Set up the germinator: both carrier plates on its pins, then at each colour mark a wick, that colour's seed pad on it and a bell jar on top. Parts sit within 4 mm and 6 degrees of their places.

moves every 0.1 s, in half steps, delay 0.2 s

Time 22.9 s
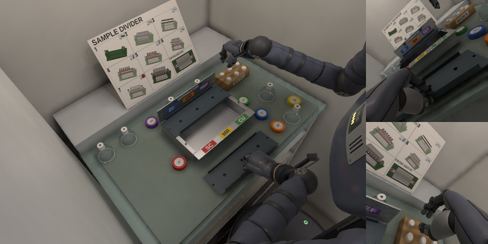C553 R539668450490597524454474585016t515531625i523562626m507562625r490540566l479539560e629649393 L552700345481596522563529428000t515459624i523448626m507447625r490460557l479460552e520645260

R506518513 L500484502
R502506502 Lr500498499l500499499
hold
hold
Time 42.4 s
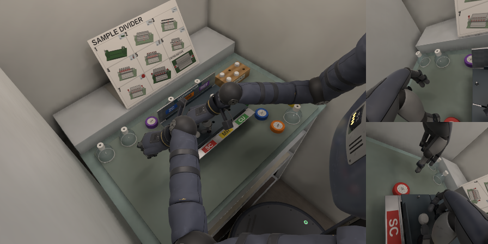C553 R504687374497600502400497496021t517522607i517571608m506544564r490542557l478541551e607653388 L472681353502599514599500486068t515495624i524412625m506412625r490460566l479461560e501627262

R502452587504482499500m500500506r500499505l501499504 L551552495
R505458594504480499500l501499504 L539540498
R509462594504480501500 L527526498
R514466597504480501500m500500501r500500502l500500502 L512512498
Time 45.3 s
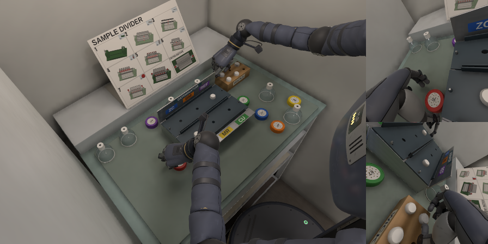C553 R535694459488598513425500434016t517525606i517569608m506544574r490540566l478539560e612628420 L486695351502599514599500486068t515495624i524412625m506412625r490460566l479461560e509636260

Rt501503500i501495500
Rt500504500i500495500
Rt499501499i500499499
Rt500503498i501497498m500500498r500501498l501500498
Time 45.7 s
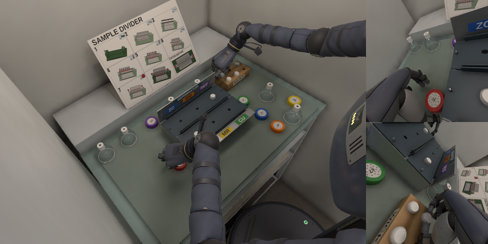C553 R534696459488598513425500434012t518527607i518563608m506544574r490540566l478539560e610629420 L486695351502599514599500486068t515495624i524412625m506412625r490460566l479461560e509636260

R502500502t500505497i501495497m500500497r500500497
R500492500t500502499i500497499m500500497l501500497
R500482500m500500497r500500497
R500468500t500499500i500498499m500500497r500500497l500500498
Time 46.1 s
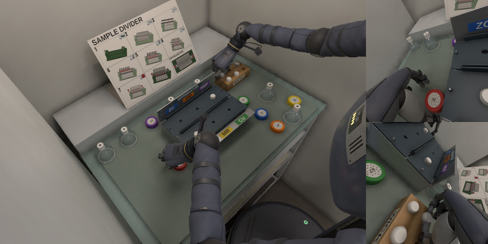C553 R535696459488598513425500434010t517529606i518563607m506544572r490540564l479539558e611629420 L486695351502599514599500486068t515495624i524412625m506412625r490460566l479461560e509636260

R500444498m500500497r500500497l500500498
R497422495500498500500m500500497r500501498l500501498
R480414487498496500500t500502499i501497499
R459418476498494500500
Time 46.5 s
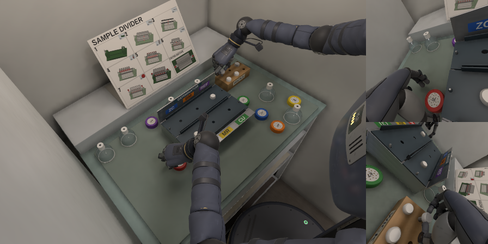C553 R535689459488598513425500434011t517528606i518563607m506544568r490540561l479539555e614627421 L486695351502599514599500486068t515495624i524412625m506412625r490460566l479461560e509636260

R443428463500492500500
R432438452500492500500
R429448443500490500500
R430454439500490500500
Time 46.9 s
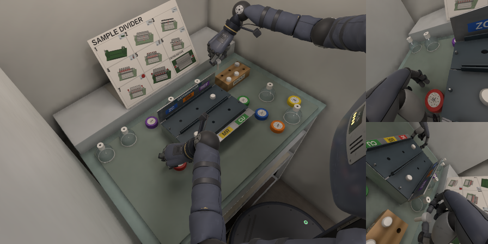C553 R527672454488598513428500431010t518528606i518563607m507544566r490541560l479540554e612622424 L486695351502599514599500486068t515495624i524412625m506412625r490460566l479461560e509636260

R431462431500488500500
R432468425500488500500
R435476422498488502500
R439482416498488502500
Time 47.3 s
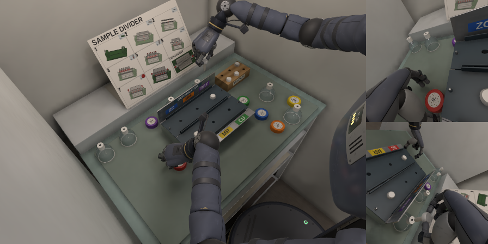C553 R510661439487598512435501424010t518528606i518563607m507544566r490541560l479540554e598623423 L486695351502599514599500486068t515495624i524412625m506412625r490460566l479461560e509636260

R446490411500488500500
R453496408500488500500
R459506405500488500500
R463516404500488502500
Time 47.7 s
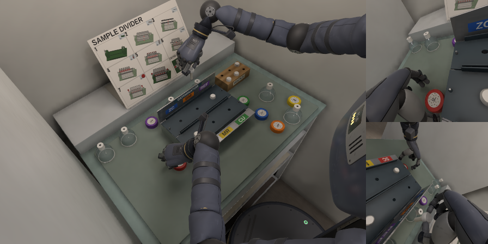C553 R498658423486599510441500419010t518528606i518563607m507544566r490541560l479540554e590624420 L486695351502599514599500486068t515495624i524412625m506412625r490460566l479461560e509636260

R469530407500488502500
R476544414500488500500
R484558431500492500500
R491568450500494500500
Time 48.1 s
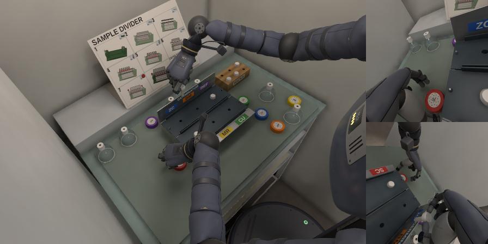C553 R490661403485598509448500414010t518528606i518563607m507544566r490541560l479540554e583628413 L486695351502599514599500486068t515495624i524412625m506412625r490460566l479461560e509636260

R496560471
R500542488
R500522498
R500508500
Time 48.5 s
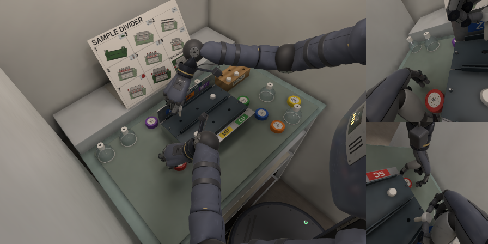C553 R487674391485599508453500412010t518528606i518563607m507544566r490541560l479540554e581634407 L486695351502599514599500486068t515495624i524412625m506412625r490460566l479461560e509636260

hold
hold
R500508500
R502518500502500500500
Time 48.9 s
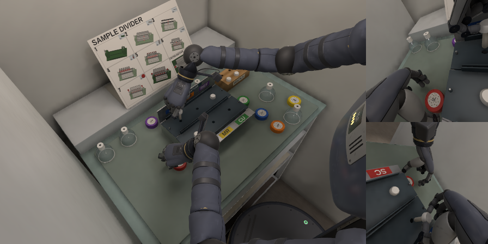C553 R487677391485598508453500412010t518528606i518563607m507544566r490541560l479540554e581635406 L486695351502599514599500486068t515495624i524412625m506412625r490460566l479461560e509636260

R502522498
R500524500
R500536500
R500544500
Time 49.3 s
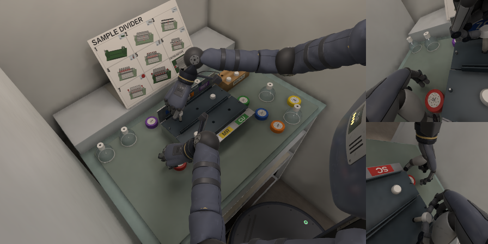C553 R487680391485598509453501412010t518528606i518563607m507544566r490541560l479540554e581635405 L486695351502599514599500486068t515495624i524412625m506412625r490460566l479461560e509636260

R500540500
R500528500
R500518498500500502500
R500510498
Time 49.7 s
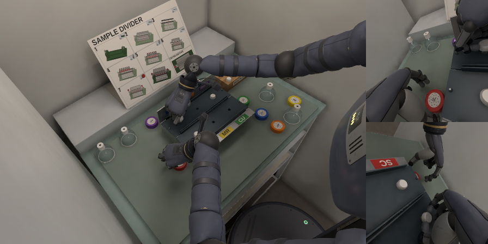C553 R487689391485598509453501412010t518528606i518563607m507544566r490541560l479540554e581637403 L486695351502599514599500486068t515495624i524412625m506412625r490460566l479461560e509636260

R502504500
hold
Rt500502499i500496499r500501499
R500502500t500503499l500501499
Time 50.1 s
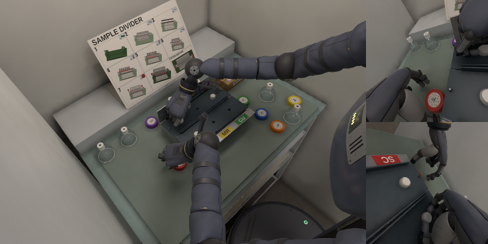C553 R487691390484598509453500412010t518528606i518563607m507544566r490541560l479540554e581638402 L486695351502599514599500486068t515495624i524412625m506412625r490460566l479461560e509636260

Rt500502499m500500499 L500502500t500495500i500505500m500504500
Rt500501500i500499500l501500500 L500514502t500494500m500505500
R500500500t500499500i501501500m500500501r500499501l500499501 L500528502i500505500m500505500
Rt500497501i501502500m500500501 L500532502t500495500i500505500m500505500e505504507
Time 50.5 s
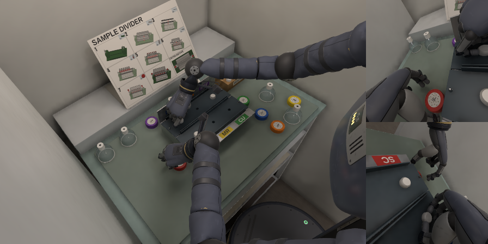C553 R487691390484598509453500412010t518529606i518563607m507544566r490542559l478541553e581638402 L486695351502599514599500486066t515494624i524413625m506413625r490460566l479461560e509636260

R500498500t499496500i500503500 L500526500t500496500i500505500m500505500
R500484500t499495501i499504500 L500516500t500496500i500505500m500505500
R502466502t499494500i498508500m500500503r500500502l500500502 L500510500t500501500i500501500m500505500
R512446514500504500500m500499505r500501503 L500506500t500497500i500501500m500501500
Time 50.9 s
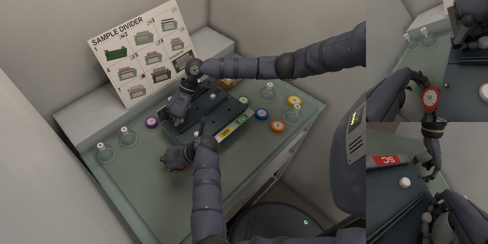C553 R487691390484598509453500412015t517525607i518566607m507544566r490541560l478540554e581638403 L486702351502599514599500486052t515488624i524420625m506420625r490460566l479461560e511637262

R524436530500510498500t500498499m500500506r500501503 L502504500t500492500i500503500m500502499r500499498l500500498
R541442552498516498500r500500502l501500502 Lt501487499i499505500m500503499r500500497
R557454569496522497500m500500503r500500502 Lm500504499r500500497l501500497
R565468578497526495500l500500502 L500496500t501488499i499507499m500506499r500500497
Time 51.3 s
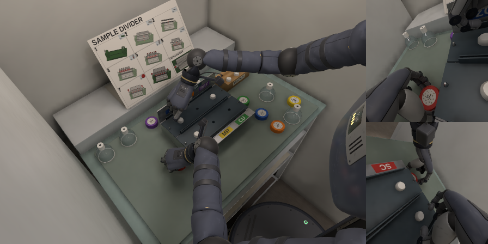C553 R490681394485598510450501414023t517520607i517573607m507543571r490541563l478540556e585636407 L486703351502599514599500486051t515488624i524421625m506421625r490460566l479461559e511637262

R567480580497526495500r500500502 L500490500i500508499m500507499r500500497l501499497
R565492580498526498500r500499501 L498480500r500500497
R560498573498524498500r500499501l501499501 L498466502m500506499r500500497l500500498
R548500558498518498500 L499438508500504500500i499506499r500499497l500500498
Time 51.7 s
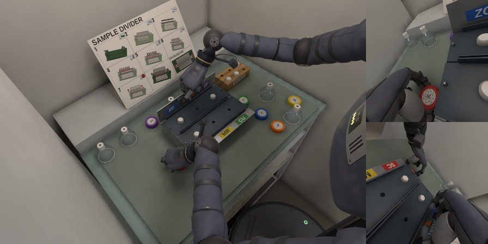C553 R505673412489599510433500426023t517520606i517573607m506543574r490541565l478540559e603632416 L486702352502599514599500486049t515486625i524422625m506422625r490460561l479460555e510637261

R531500539498512498500 L498414514500508500500e471468502
R516502518 L494408527500516500500m500505499r500499498l500499498e466460509
L492414539500524500500e467460517
R500502500 L496434542500532498500
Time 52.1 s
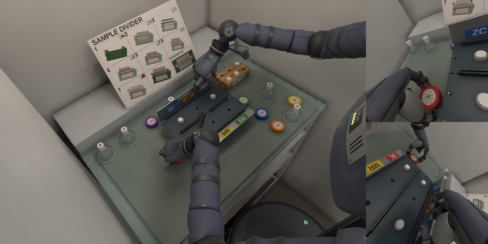C553 R514673423492599510424500434023t517520606i517573607m506543574r490540566l479539559e611630419 L486687354502599514598501482049t515486625i524422625m506422625r490459558l479460553e505631262

L500456538500536498500r499499499l500499499
L503474533500538500500
L506484527500538500500
L507490523500538500500
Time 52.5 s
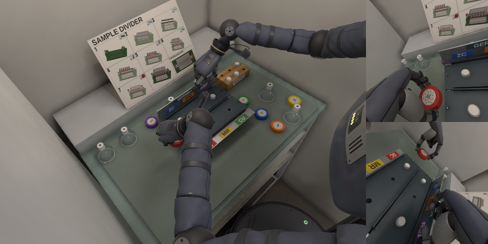C553 R515673423492599510425500434023t517520606i517573607m506543574r490540566l479539559e611630419 L485675362506599513592500462049t515486625i524422625m506422625r490459557l478459552e501626264

L507496519500538500500
L510498518500538500500e488480500
L512500516502538500500e488480498
L512500512502538500500
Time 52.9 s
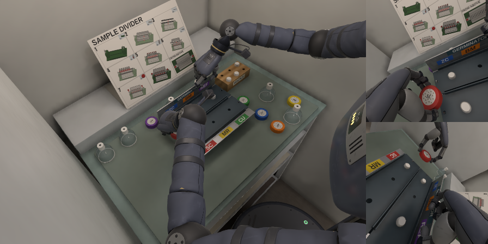C553 R515673423492599510425500434023t517520606i517573607m506543574r490540566l479539559e611630419 L487673367509599510578500437049t515486625i524422625m506422625r490458556l478458551e499622265

L513504510500538500500
L513504510500538498500
L515504510500538498500
L515504508500538500500
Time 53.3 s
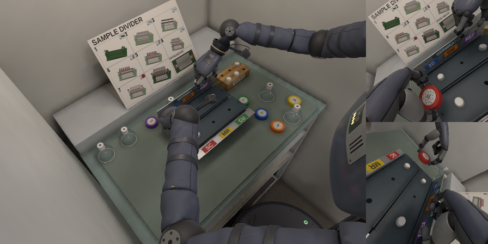C553 R515673423492599510425500434023t517520606i517573607m506543574r490540566l479539559e611630419 L490673370511599507556500417049t515486625i524422625m506422625r490458556l478458551e496618265

L515504508500540500500
L515506506500540500500
L518508505502538500500
L518508505502538500500
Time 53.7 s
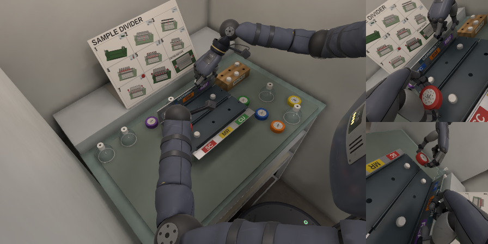C553 R515673423492599510425500434023t517520606i517573607m506543574r490540566l479539559e611630419 L493674372513599504530499405049t515486625i524422625m506422625r490458556l478458551e495615267

L518508505500538500500
L516508502500538500500
L518510503500538500500
L518510503500540500500
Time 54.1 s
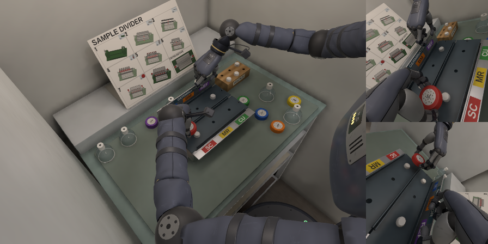C553 R515673423492599510425500434023t517520606i517573607m506543574r490540566l479539559e611630419 L497676373514599500502500400049t515486625i524422625m506422625r490458556l478458551e496615270

L518510501500540500500
L518512501500536500500
L518514501500534500500e510500528
L512512500500526500500
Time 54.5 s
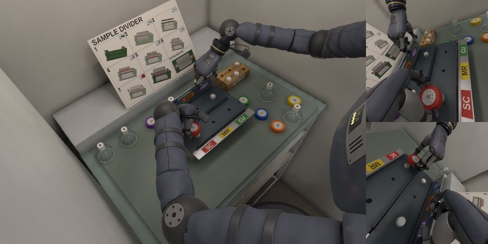C553 R515673423492599510425500434023t517520606i517573607m506543574r490540566l479539559e611630419 L501678373514599496473500404049t515486625i524422625m506422625r490458556l478458551e498616276

L508508499500518500500
L506506499500510500500
hold
hold
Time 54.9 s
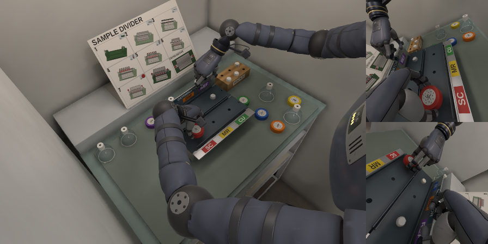C553 R515673423492599510425500434023t517520606i517573607m506543574r490540566l479539559e611630419 L503681373513599494454500411049t515486625i524422625m506422625r490458556l478458551e500617281

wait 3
L498500500
hold
L498498500
hold
hold
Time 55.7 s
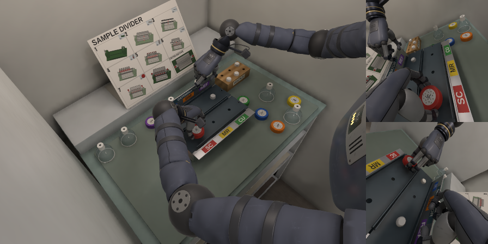C553 R515673423492599510425500434023t517520606i517573607m506543574r490540566l479539559e611630419 L504681373513599493453500412049t515486625i524422625m506422625r490458556l478458551e501617281

hold
Re496514485
Re486534468
Re480546457
Re475546452
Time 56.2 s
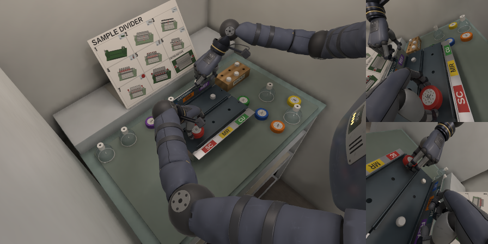C553 R515673423492599510425500434023t517520606i517573607m506543574r490540566l479539559e610631418 L503681373513599493453500412049t515486625i524422625m506422625r490458556l478458551e501617281

Re471542449
Re467538449
Re468532455
hold
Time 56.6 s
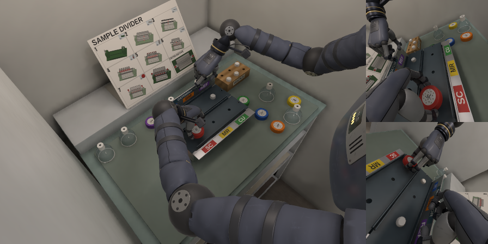C553 R515673423492599510425500434023t517520606i517573607m506543574r490540566l479539559e605641408 L503681373513599493453500412049t515486625i524422625m506422625r490458556l478458551e501617281

hold
hold
R507496507500506500500 L502508500500500502500
R512492512498512500500 L502516500502500502500
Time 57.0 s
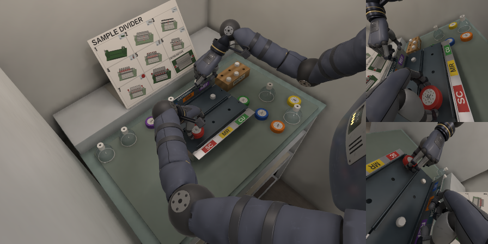C553 R515673423492599510425500434023t517520606i517573607m506543574r490540566l479539559e601645402 L503681373513599493453500412049t515486625i524422625m506422625r490458556l478458551e501617281

R521488521498520498500 L502520500
R528486530496526497500 L502518500
R535486535496530497500 L502516500
R539488538496534497500e525506494 L500512500
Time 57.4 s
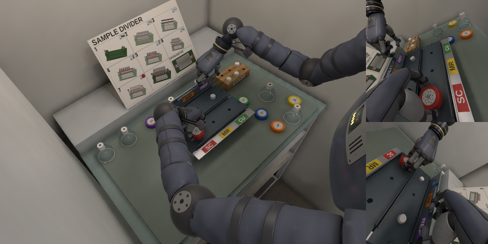C553 R518671427494599510418501443023t517520606i517573607m506543574r490540566l479539559e605645402 L503684373512599494453500412049t515486625i524422625m506422625r490458556l478458551e502619282

R539490540496536497500
R537494540494534499500
R537498540494534499500
R539504540496534497500
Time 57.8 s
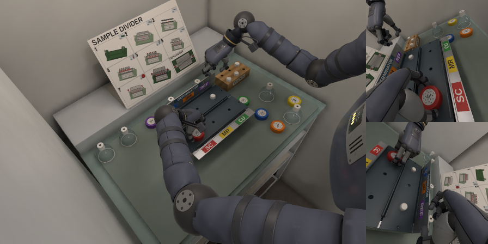C553 R525669434497600508407500463023t517520606i517573607m506543574r490540566l479539559e609646401 L504686373512599494453500412049t515486625i524422625m507422625r490458556l478458551e503619282

R539512540496534497500
R537520540496534499500
R537536538496534499500
R535552535496532499500
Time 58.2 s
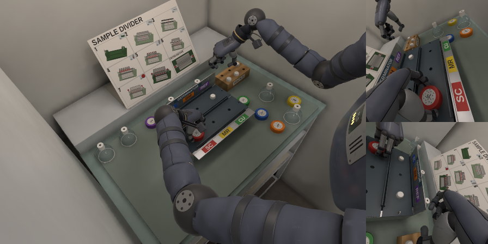C553 R535670444500600504400500491023t517520606i517573607m506543574r490540566l479539559e616647399 L504686373512599494453500412049t515486625i524422625m507422625r490458556l478458551e503619282

R528568528496524499500
R519574519498516500500
R509562509500508500500e497512477
R502542502500504500500
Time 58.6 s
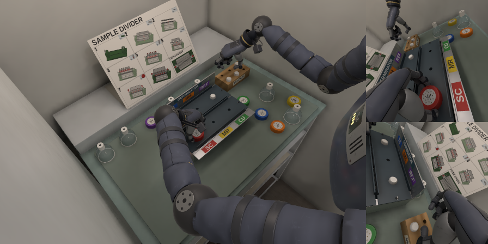C553 R542683451500600500401500512023t517520606i517573607m506543574r490540566l479539559e619650394 L504686373512599494453500412049t515486625i524422625m507422625r490458556l478458551e503619282

R500520500
R500506500
hold
hold
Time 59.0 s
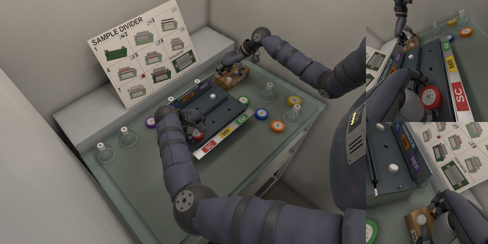C553 R543690451500600500401500515023t517520606i517573607m506543574r490540566l479539559e618651392 L503686373512599494453500412049t515486625i524422625m507422625r490458556l478458551e503619282

hold
hold
R500512500t500505500i500495500 Lt501494499i500503500m500502500
R500522498 Lt500501500i500501500m500501500
R500526498i500495500 L500498500t500501500i500498500m500498500
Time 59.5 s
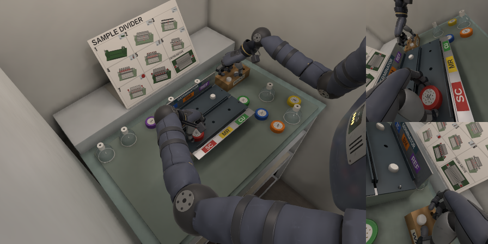C553 R542691452500600500401500515023t517521606i517573607m506543574r490540566l479539559e618651392 L503686373512599494453500412049t515486625i524422625m507422625r490458556l478458551e503619282

R500520500t500502500i500495500 L500496500t500502500i500497500m500497500
R500514500i500495500 L500486500t500503500i500496500m500496500
R500508500t501502500i501495500 L500472500t500507500i500493500m500492500r500501502l500501501
Rt501503500i501495500 L492456501500498502500i500493500l500500503
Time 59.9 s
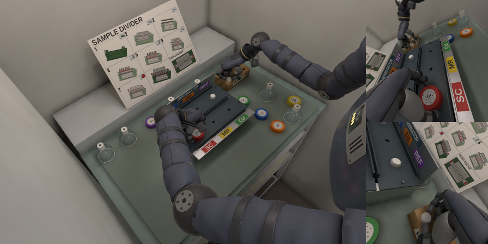C553 R543696451500600500401500515014t517526606i517566608m507543574r490540566l479539559e618651391 L504686373512599494453500412055t515489624i524419625m507420625r490458556l478458551e502619282

Rt500504500i500498500 L478448501500496502500t500503500m500495500r500501506l500501504
Rt500500499i500499499 L455454504501492504500r500501504
Rt500502498i500497498m500500498r500500498l500500498 L436466507503488507500l501502504
R500496500t500505498i501494497m500500497r500500497 L424480509503486507500r500500502
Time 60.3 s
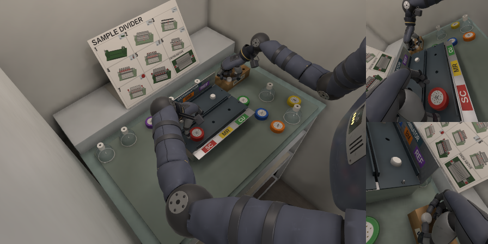C553 R543696451500600500401500515011t517528607i518563608m507543574r490540566l479539559e618651391 L500676374510599495455500411068t515495625i524412625m507412625r490459561l478459555e500615281

R500490500m500500497r500500497l501500497 L426492509503488507500r500500502l501501503e499480518
R500480500t500505499i501493498m500500497r500500497 L442500508503490507500r500500502
R500468500m500500497r500500497l501501498 L461502504501492504500r500500502
R500442498m500500497r500500497l500500498 L482502501r500500502l500500501
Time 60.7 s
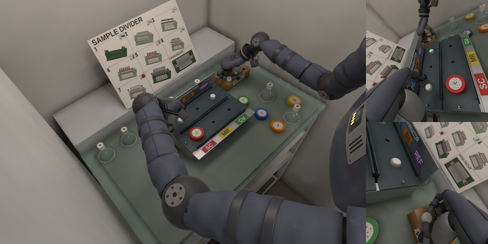C553 R542695451500600500401500515010t517529606i518563607m507543571r490540563l479539557e618651391 L484673376506600497463500407068t515495624i524412625m507412625r490460564l479461558e498611283

R497420492m500500497r500500497l500500498
R492418475500498500500
R484428455500496500500m500500497r500501497l500501498e497502495
R476446430500494500500e492510483
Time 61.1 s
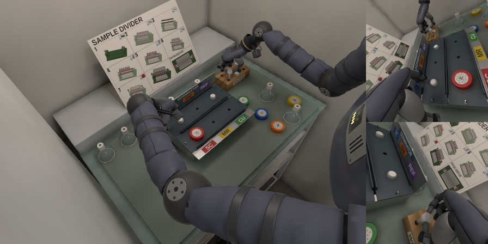C553 R542679449500600500401500514009t517529607i518563608m507543567r490540559l479539554e620649394 L481673376505600498466500406068t515495625i524412625m507412625r490460566l478461560e499610285

R469460411500492500500e494516473
R466478400498492500500m500501498r499501499l500501499
R466490398498492500500
R466498398498492500500
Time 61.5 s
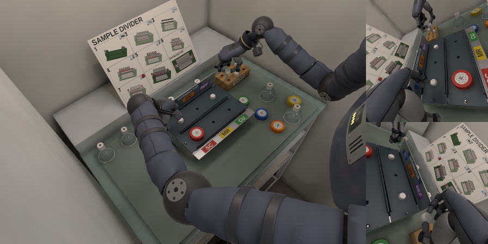C553 R536671434500600501400500510009t517529607i518563608m507543565r490541557l479540552e619651391 L481673376505600498466500406068t515495625i524412625m507412625r490460566l478461560e499610285

R464504398500492500500i501493496m500501499r500501499l500501499
R464510398500492500500e485518449
R464516400500492502500
R465520404498492502500
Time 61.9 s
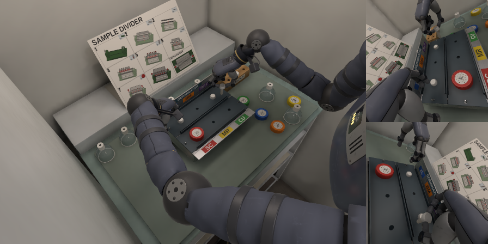C553 R529671412500600501400500504010t517529607i518563608m507545563r490542556l478542551e617655382 L481673376505600498466500406068t515495625i524412625m507412625r490460566l478461560e499610285

R470522413498492500500e502504484
R479522434500494500500e508500497
R488520460500496500500
R493512481
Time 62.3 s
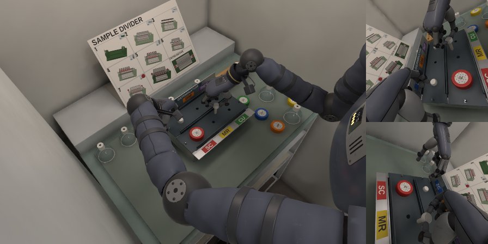C553 R522675392500600500400500498010t517529607i518563608m507545563r490542556l478542551e615658374 L481673376505600498466500406068t515495625i524412625m507412625r490460566l478461560e499610285

hold
hold
hold
R502508500498500498500
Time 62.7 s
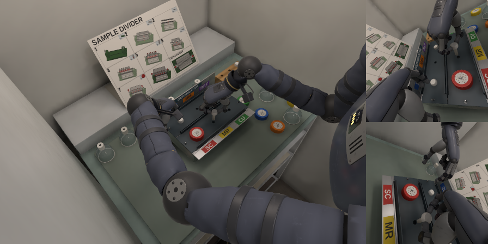C553 R520677388500600500400500497010t517529607i518563608m507545563r490542556l478542551e615658373 L481673376505600498466500406068t515495625i524412625m507412625r490460566l478461560e499610285

R500516500497500495500
R500522500497500495500
R500526500
R500536500
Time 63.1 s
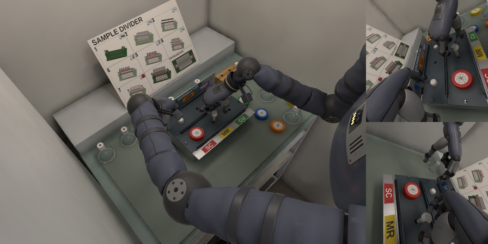C553 R520680388503600498400503497010t517529607i518563608m507545563r490542556l478542551e615658373 L481673376505600498466500406068t515495625i524412625m507412625r490460566l478461560e499610285

R500542500
R500538500
R500530500
R500520500
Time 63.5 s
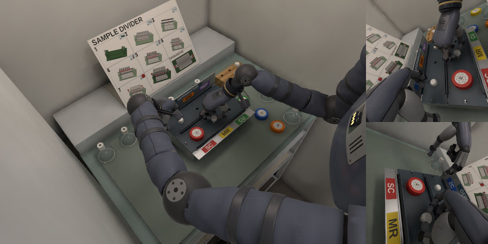C553 R520688388503600498400503497010t517529607i518563608m507545563r490542556l478542551e617658371 L481673376505600498466500406068t515495625i524412625m507412625r490460566l478461560e499610285

R500510500
hold
hold
Rt500503499i501496499
